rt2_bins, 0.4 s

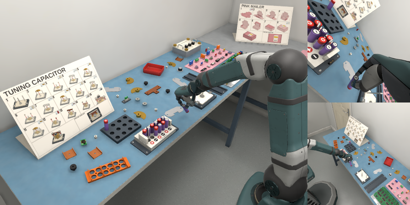R 520 -285 92, -6 -27 -96, 98 -20 0, 7, tips 15 30 125, 15 60 126, 6 44 71. Base. Camera 183 582 797, 40 -69 -60, -85 -52 3

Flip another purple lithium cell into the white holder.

0 128 128 134 104 132 155 255 128 128 128 128 128 128 128 128 128 128 128 128
